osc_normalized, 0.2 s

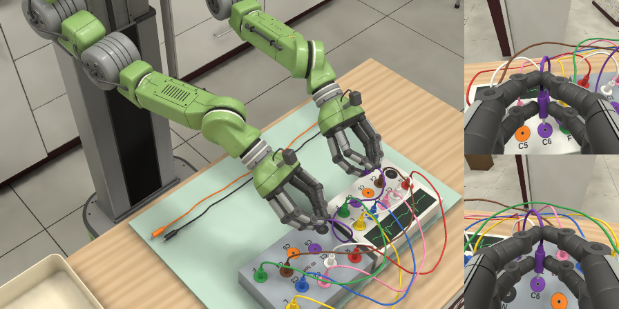R 746 -86 178, 87 14 -47, 16 -99 -1, 0, tips 18 -5 147, 18 7 148, -18 8 147, -18 -14 147. L 726 85 179, 87 -15 -47, -17 -99 1, 0, tips 18 5 148, 18 -6 149, -18 -9 147, -18 13 147. Base. Camera 1128 -628 1082, -50 44 -75, 67 75 -1

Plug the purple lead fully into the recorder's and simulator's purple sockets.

[-0.017, 0.028, -0.134, 0.062, -0.324, 0.016, 1.00, 0.000, 0.000, 0.000, 0.000, 0.000, 0.000, 0.000, 0.000, 0.000, 0.000, 0.000, 0.000, -0.016, -0.022, -0.141, -0.056, -0.332, 0.001, 1.00, 0.000, 0.000, 0.000, 0.000, 0.000, 0.000, 0.000, 0.000, 0.000, 0.000, 0.000, 0.000, 0.000, 0.000, 0.000]
